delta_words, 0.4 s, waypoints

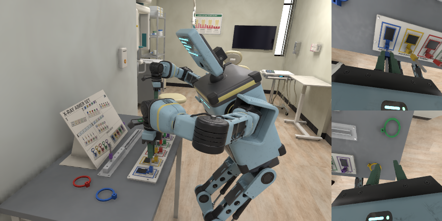R -55 431 1447, 0 100 0, -13 0 99, 37. L -50 498 841, -1 100 0, 22 0 98, 12. Base. Camera 605, 1 33 94, 100 -3 0

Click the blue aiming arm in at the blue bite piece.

R right 0 L down 14 close 12 B500500500
